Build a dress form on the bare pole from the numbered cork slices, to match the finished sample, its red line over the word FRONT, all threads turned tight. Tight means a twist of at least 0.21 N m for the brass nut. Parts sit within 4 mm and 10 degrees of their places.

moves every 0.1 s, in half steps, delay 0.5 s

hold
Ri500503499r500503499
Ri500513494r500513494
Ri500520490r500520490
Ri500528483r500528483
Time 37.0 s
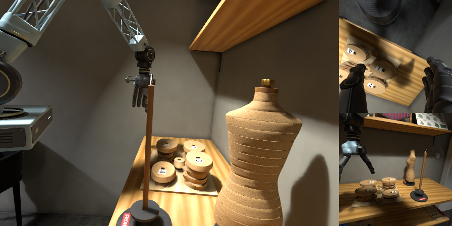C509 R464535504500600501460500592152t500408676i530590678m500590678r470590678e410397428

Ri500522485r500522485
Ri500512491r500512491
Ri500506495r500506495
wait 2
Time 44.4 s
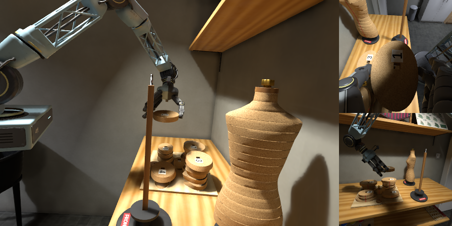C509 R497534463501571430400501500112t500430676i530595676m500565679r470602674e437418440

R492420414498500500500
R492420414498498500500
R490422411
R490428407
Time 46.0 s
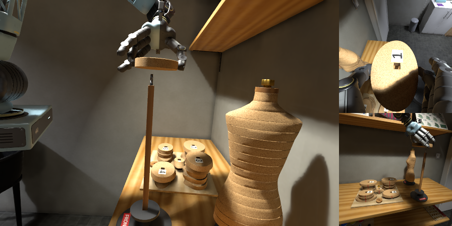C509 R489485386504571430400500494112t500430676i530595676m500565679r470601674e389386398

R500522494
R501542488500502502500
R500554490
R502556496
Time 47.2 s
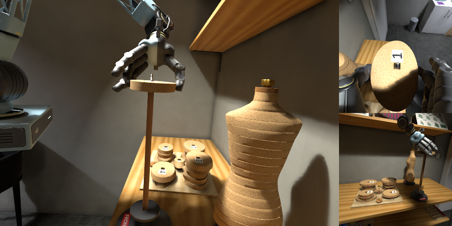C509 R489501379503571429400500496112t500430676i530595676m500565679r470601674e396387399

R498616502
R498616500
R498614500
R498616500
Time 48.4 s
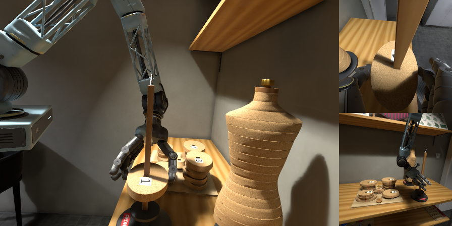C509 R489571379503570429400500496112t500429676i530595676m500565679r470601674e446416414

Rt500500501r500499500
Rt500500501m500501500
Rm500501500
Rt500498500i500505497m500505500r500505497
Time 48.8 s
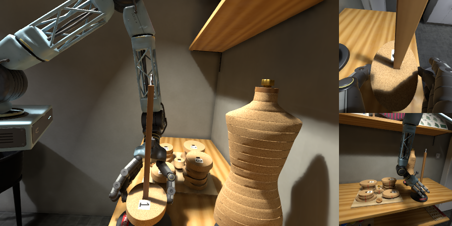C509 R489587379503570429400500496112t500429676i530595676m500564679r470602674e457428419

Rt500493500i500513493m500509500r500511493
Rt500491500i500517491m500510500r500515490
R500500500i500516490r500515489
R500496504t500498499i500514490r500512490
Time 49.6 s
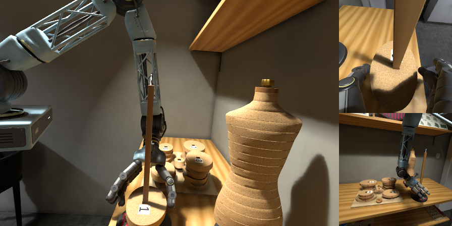C509 R488590379503571429400500496131t500420676i530606670m500574679r470611668e458430419

R505460604504500500500
R511468607504500500500
R527474605506502500500
R541476604508502500500
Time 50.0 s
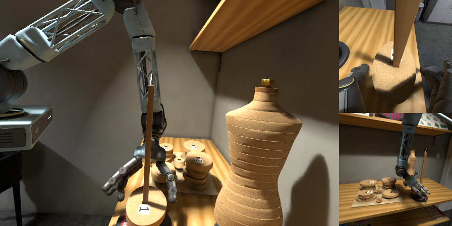C509 R488586382503571429400500496136t500418676i530622659m500577678r470623658e456427419

R551476600508504500500
R555478601508504500500
R555478601508502500500
R556480599508502500500
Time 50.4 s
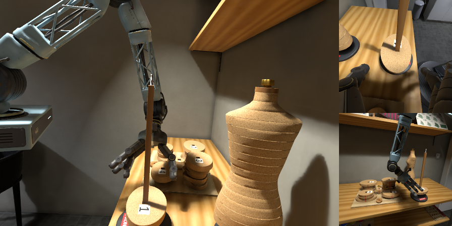C509 R489577402504572431400500495138t500418675i530625657m500579678r470625657e449422424

R554478597508502500500
R556478599508502498500
R556480599508502498500
R555484601508502498500
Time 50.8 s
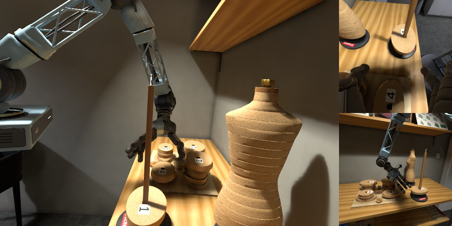C509 R498572423502576435400500497138t500418675i530625657m500579678r470625657e450423427

R555488601
R555490601504500498500
R555494601504502498500
R553498601
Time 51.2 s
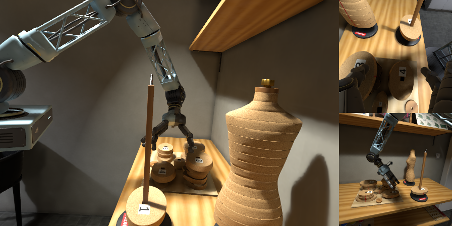C509 R509568443500579439400500499138t500418675i530625657m500579678r470625657e452428432

R555502601502502500500
R553504601
R552506592
R546508584500500498500
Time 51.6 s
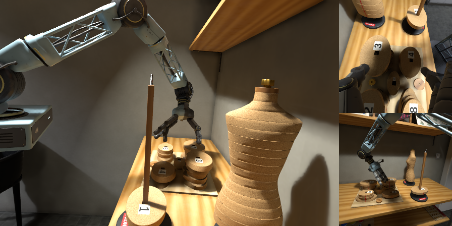C509 R520565464500582442400500500138t500418675i530625657m500579678r470625657e457438439

R541512574
R533518560500502496500
R522516539
hold
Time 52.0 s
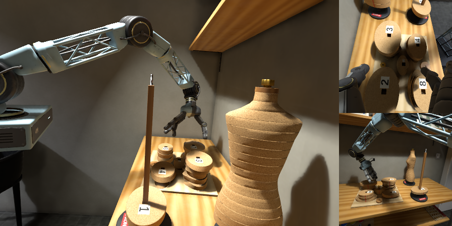C509 R531564484498583444400499502138t500418675i530625657m500579678r470625657e461454450

R502502502
hold
hold
hold
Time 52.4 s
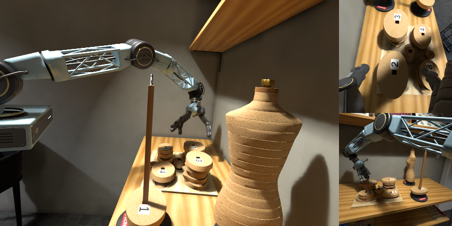C509 R540566500497583444400499503138t500418675i530625657m500579678r470625657e463474461

R500504500
R498530500
R496558498
R496568498
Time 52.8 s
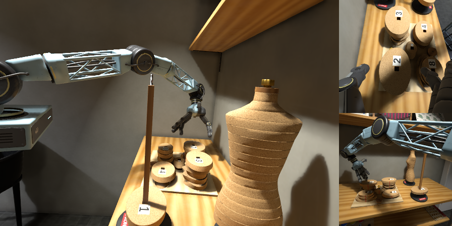C509 R541567502498583444400500504138t500418675i530625657m500579678r470625657e463478463

R498556498500498500500t500503500m500498500
R500544500t500502501m500498501
R500534500t500507502i500498502m500490502r500498502
R500524500t500501500i500499500m500498500r500499500
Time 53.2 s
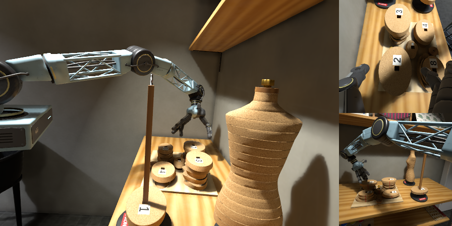C509 R541571502498583444400500504138t500418675i530625657m500579678r470625657e463479463

R500514498t500503500m500497500
Rt500505499i500501499m500496499r500501499
R500500500t500509500m500492500
Rt500509500m500500499
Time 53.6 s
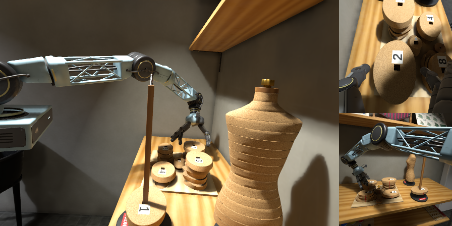C509 R540582502498583444400500503134t500420676i530625657m500578678r470625657e464485465

Rt500510501i500501499m500483501r500501499
Rt500519502i500497503m500465500r500497503
Rt500526501i500493506m500452496r500493506
Rt500527501i500491507m500456497r500491507
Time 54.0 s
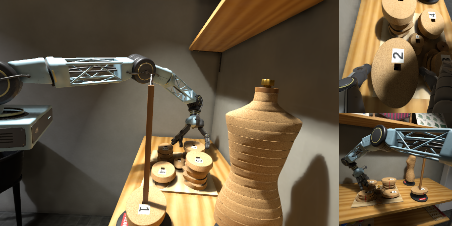C509 R540585502499583444400500503122t500425676i530621661m500571678r470621661e464487465

R500488498t500531499i500491507m500456495r500491506
R500466498t500529500i500493505m500459496r500493505
R498438494t500526500i500495503m500462497r500493504
R493414484t500524500m500464497r500492505e499430478
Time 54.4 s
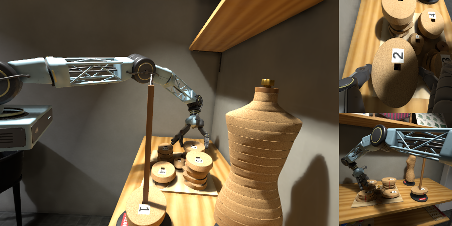C509 R540585502499583444400500503114t500429676i530620661m500566679r470620661e464487465

R486404465t500522500i500496502m500467498e500402454
R477406443t500520501i500494504m500469499r500494503e499384438
R469416425t500519501i500493504m500471499r500496502e491378432
R466422418500498502500t500518501m500472499r500496502e483382431
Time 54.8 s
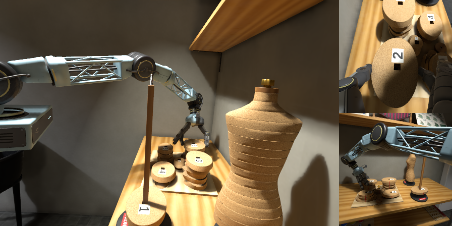C509 R540580502499583444400500503113t500429676i530610669m500566679r470610669e464485465

R466424418t500517501i500498501m500473499r500496502
R466424418i500498501m500474500
R466426418m500473500
R466426416500500502500t500524501m500462498
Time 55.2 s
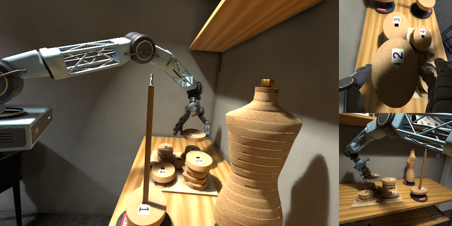C509 R537563493499583444400501502113t500430676i530605672m500566679r470601674e464466456

R466426416t500530500m500455495r500499500e465418426
R466424416498500502500i500499500m500454495e463424428
R466426416498500502500t500531500r500498500
R466426418500498502500i500498500m500454495
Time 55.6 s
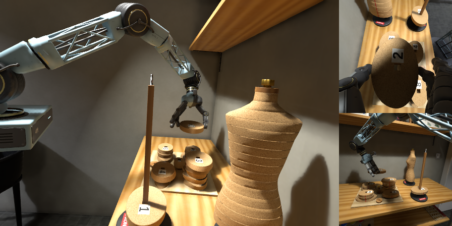C509 R530548477500583444400501501114t500429676i530600674m500567678r470597675e459443442

R466426418i500497501
R468424416
R468426416498500502500
R466426418
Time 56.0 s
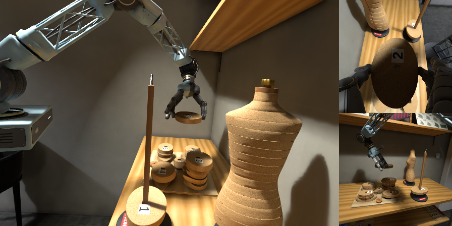C509 R523533460501583444400501500113t500429676i530599675m500566678r470596676e451425428

R466426418
R466426418500500500500
R468426416
R466426416500498502500
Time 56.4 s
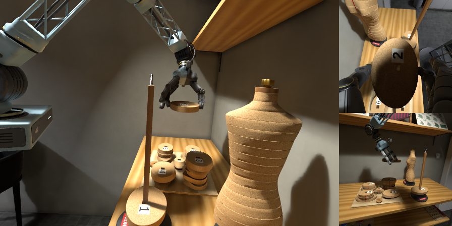C509 R516518443501583445400501498113t500430676i530596676m500566678r470594676e439410416

R464432414
R462438410
R460446406498500500500
R460456402
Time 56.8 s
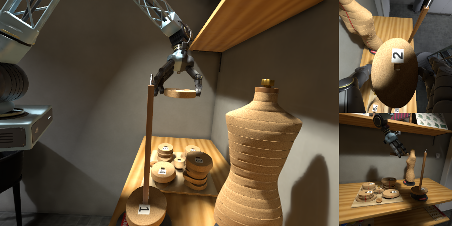C509 R509503426502583445400501497113t500430676i530596676m500566678r470594676e424399406

R459468398
R457480398500498502500
R460488406
R466494420
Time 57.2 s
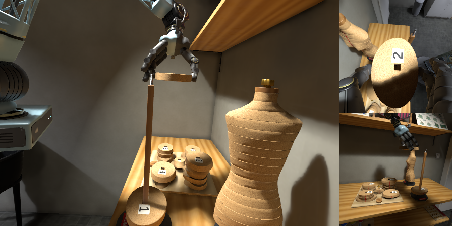C509 R501490409502583445400500496113t500430676i530596676m500566678r470594676e407391399

R478498447498500500500
R489500475
hold
hold
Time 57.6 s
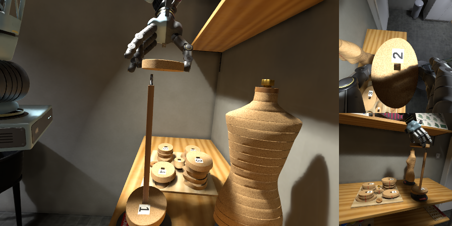C509 R493485388503583445400500495113t500430676i530596676m500566678r470595676e390386395

hold
hold
hold
hold
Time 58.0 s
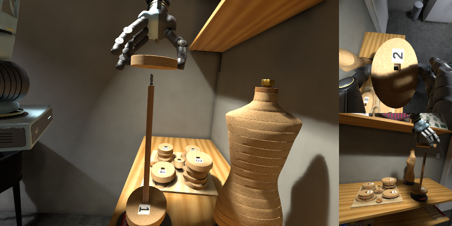C509 R489484379503583444400500494113t500430676i530596676m500566678r470595676e382384393

hold
R500500502
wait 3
R500526498t500525500i500498501m500462497r500500501
R500552496t500521501m500468499
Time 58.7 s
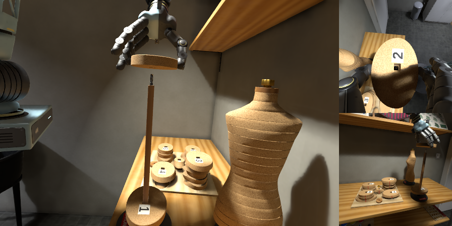C509 R489484379503583444400500494113t500430676i530596676m500566678r470595676e383384393

R500562496t500518501m500472500
R500552498t500516501m500475500r500499500
R498548502t500514501m500478500
R500554502498500500500t500513501m500479500
R500574502488500499500m500481501
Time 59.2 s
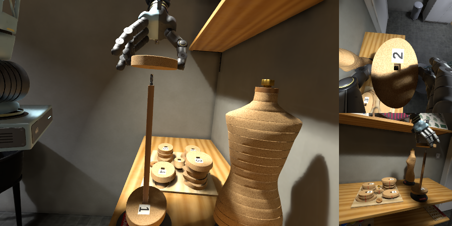C509 R489486379503583444400500495113t500429676i530595676m500566678r470595676e383384393

R500596504478498499500t500512501
R500610506474498499500m500482501
R500614504476498499500
R498612504486500497500t500511501e602540513
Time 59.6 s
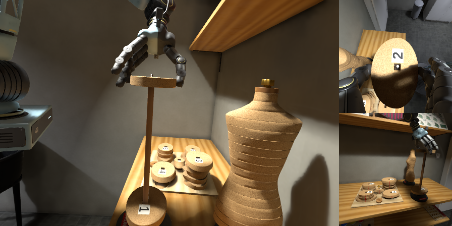C509 R489497379503583444400500495114t500429676i530594677m500566678r470594677e389385393

R498612504494500498500m500483501
R498610500
R498610502
R498610502
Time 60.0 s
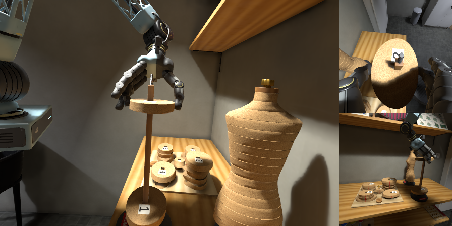C509 R489515379503575434400500494114t500429676i530594677m500567678r470594676e404389395

R498610500
R498612500
R498610500e583568514
R498600502e576566511
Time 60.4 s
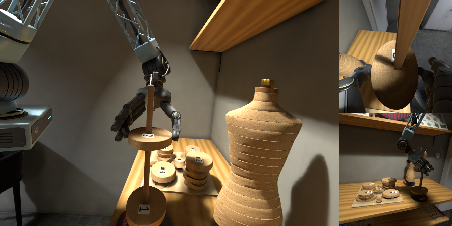C509 R489538379504570429400500495114t500429676i530594677m500567678r470594676e424398398

R498588500
R498572500
R498558500t500508501m500488501
R498536500t500503500m500496500
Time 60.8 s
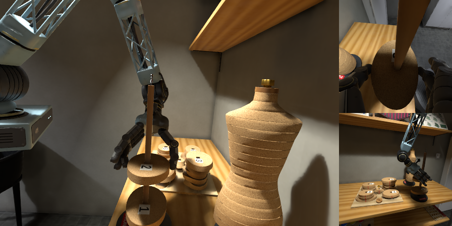C509 R489561379504570429400500495114t500429676i530594677m500566679r470594676e441410401

R498518500t500501500m500501500
Rt500500501
Rm500501500
Rt500500501m500502500
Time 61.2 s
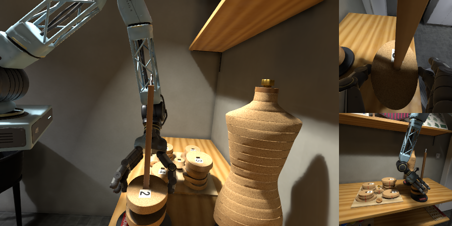C509 R489579379504570429400500495114t500428676i530594677m500566679r470594676e455423404

Rt500498500m500504500
Rt500496500m500505500
hold
Rt500497500i500506497m500503500r500506497
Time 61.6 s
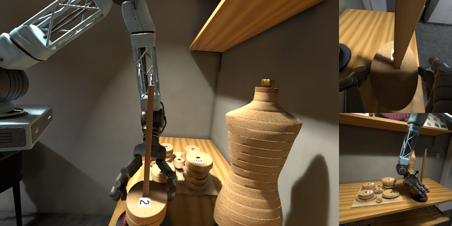C509 R489585379504571429400500494118t500426676i530594677m500567679r470594676e459426406

R502496502t500497500i500517491m500506500r500516491
R501480514i500520488r500517491
R499464532t500498500i500516490r500516490
R497452562i500515489r500513491
R498452588r500512491
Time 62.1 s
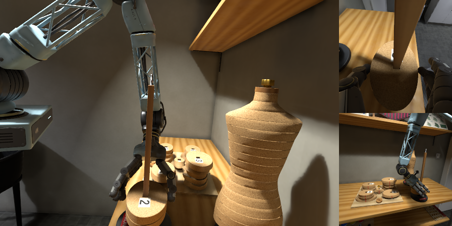C509 R489585379504571429400500494126t500422676i530594677m500572679r470594676e459426406

R507458604i500508494r500509493
R521464607m500501499
R546468598500502502500e505512526
R568468587500504502500r500501499e515522519
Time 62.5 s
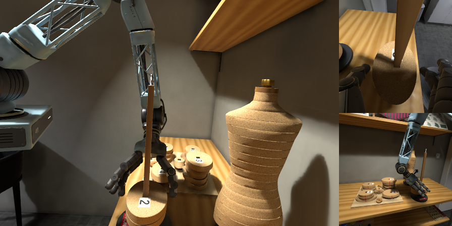C509 R489581382504571429400500494134t500419676i530613666m500577679r470611667e456424406

R583470578500506500500r500501499e521528519
R587470574e523532523
R587472576498504500500
R589476576
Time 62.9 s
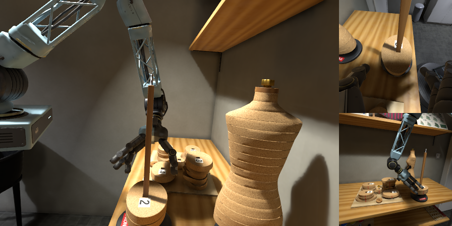C509 R490572401504571430400501494135t500419676i530624658m500578679r470623658e451420413

R591484576500504498500
R591492576
R591500574500504498500
R587506572
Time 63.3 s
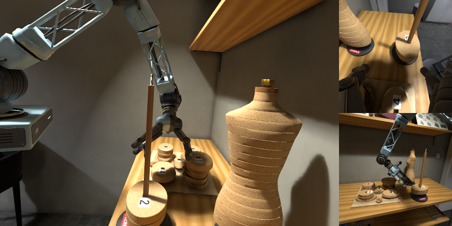C509 R505565418501571430400500497136t500419676i530624657m500578678r470624657e455425417

R571514559498502498500
R552520544
R529516523
hold
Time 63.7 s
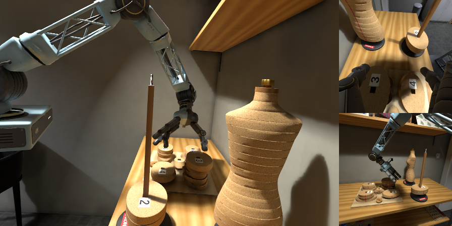C509 R523561434499571430400499501136t500419676i530624657m500578678r470624657e461435424

R502500498
hold
hold
hold
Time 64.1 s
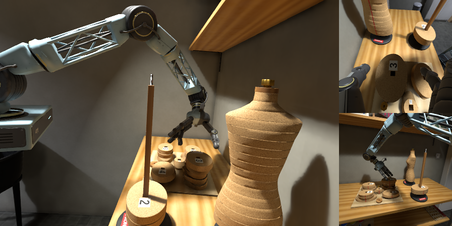C509 R537563447497571429400499503136t500419676i530624657m500578678r470624657e468450433

R500536498e514524499
R500572498500502500500t500502499m500497500
R500582498t500505499m500495500
R500558500t500506500m500494500
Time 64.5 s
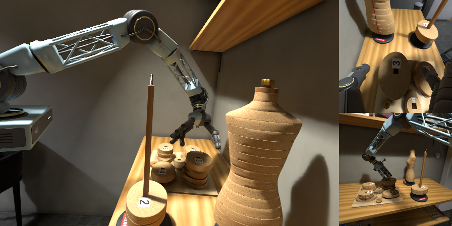C509 R538564448498571429400500502136t500419676i530624657m500578678r470624657e468451434

R498532500t500508500m500493500
R500518498t500509500m500494500
R500506500t500508500m500494500
Rt500507500m500494500
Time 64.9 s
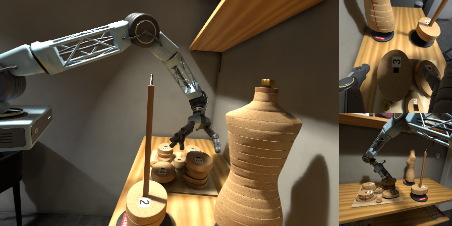C509 R539571447498571429400500503135t500420676i530624657m500578678r470624657e470456434

Rt500497501m500495501
Rt500507502i500497502m500478501r500495504
Rt500519502i500494505m500462499r500493506
Rt500528501i500493506m500458496r500492506
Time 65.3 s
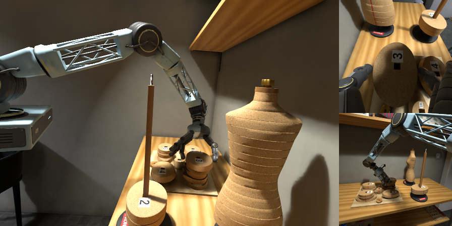C509 R539580447498570429400500503118t500428676i530624657m500570678r470624657e472461435

Rt500526501i500492506m500464497r500492506
R500490498t500526500i500492506m500465496r500492506
R500468498t500523500i500492506m500468497r500492505
R498440496t500521500i500492505m500472498r500492505
